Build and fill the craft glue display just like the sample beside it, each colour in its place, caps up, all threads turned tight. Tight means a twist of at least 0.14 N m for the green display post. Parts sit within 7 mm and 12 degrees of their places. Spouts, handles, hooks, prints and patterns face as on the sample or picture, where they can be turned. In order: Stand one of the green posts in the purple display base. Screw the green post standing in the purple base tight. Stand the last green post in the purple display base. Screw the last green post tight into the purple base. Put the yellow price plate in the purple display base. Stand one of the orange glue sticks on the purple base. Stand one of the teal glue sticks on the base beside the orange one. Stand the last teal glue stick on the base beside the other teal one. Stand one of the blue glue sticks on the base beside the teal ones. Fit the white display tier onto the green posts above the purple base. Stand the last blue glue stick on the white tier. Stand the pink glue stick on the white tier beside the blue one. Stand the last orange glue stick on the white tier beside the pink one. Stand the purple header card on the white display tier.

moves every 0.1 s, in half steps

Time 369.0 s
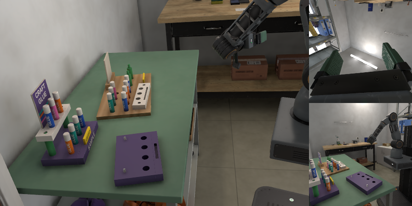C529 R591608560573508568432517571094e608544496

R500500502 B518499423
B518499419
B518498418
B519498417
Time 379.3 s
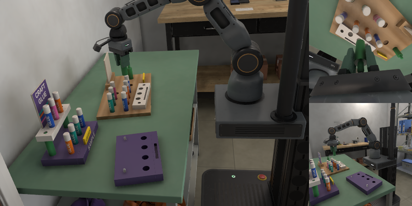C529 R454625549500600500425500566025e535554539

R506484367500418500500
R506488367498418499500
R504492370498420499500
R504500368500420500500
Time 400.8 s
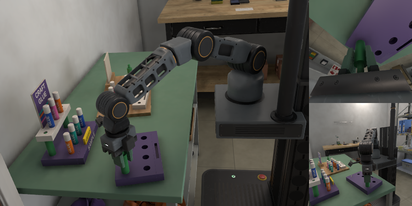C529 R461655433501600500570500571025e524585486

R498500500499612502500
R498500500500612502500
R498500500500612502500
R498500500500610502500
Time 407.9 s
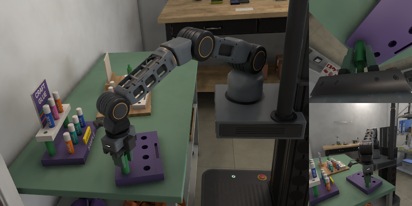C529 R461656433500600500562500578025e524585486

R498500500498614500500
R498500500498614500500
R499500502498614500500
R499500502498602500500
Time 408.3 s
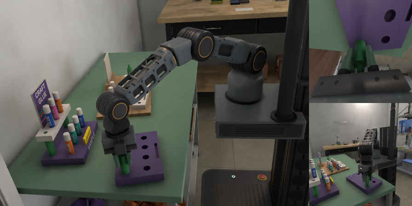C529 R461656433500600499600500506025e523585486

R499500502498584500500
R499500502500560502500
R499500502500540502500
R499500502500520500500
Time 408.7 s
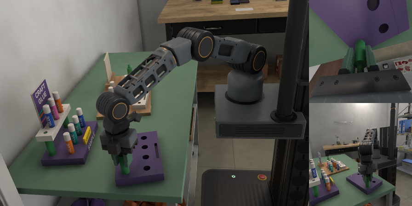C529 R461656433500600499595499468025e523585486

hold
hold
R500500502500504502510
hold
R500500502500502500500
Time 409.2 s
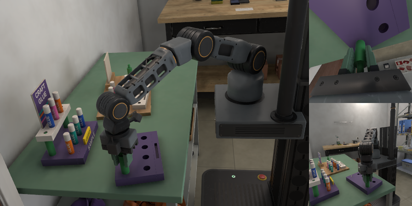C529 R461656433500600499595500467025e524585486

hold
hold
hold
R500496500
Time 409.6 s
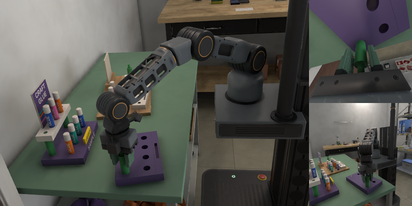C529 R461656433500600499594500467035e524585487

R500478500
R501456506
R503436532500492500500
R506426562500484500500
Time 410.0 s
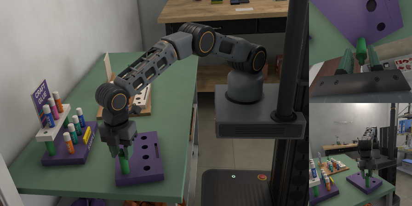C529 R461648435500600500595500469035e525580489

R512440596500476500500
R516468620500470500505
R516488632500468500500
R515498634500466500500
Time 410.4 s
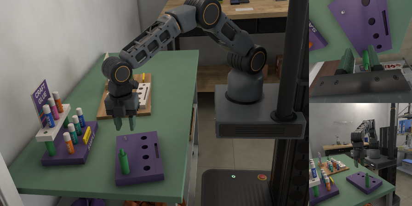C529 R464639459500600499599500489035e532562503

R515502634502466500500
R515502634501466498500
R515502634501466498500
R515504634502466500500
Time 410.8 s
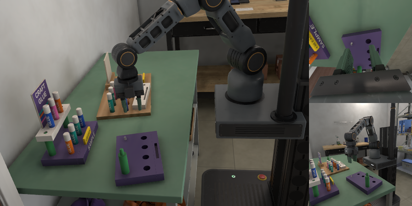C529 R467639488500600499599500514040e538553517

R511504635502464500500
R507502636500464500500
R501502635500466500500
R496502634502466500500
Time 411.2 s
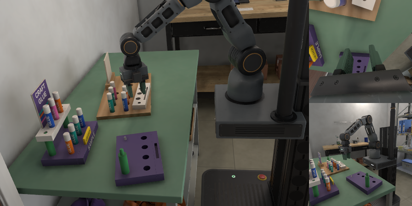C529 R468640517500600499592501539040e542549527

R493502635502466500500
R487502637502466500500
R480502636502464500500
R476504635502464500500
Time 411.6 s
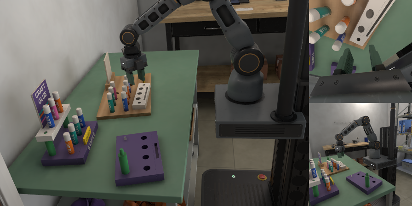C529 R466640545500600499579500561040e540550537

R474504633500466500500
R472502634500466500500
R470502634502466501500
R470502634502466501500
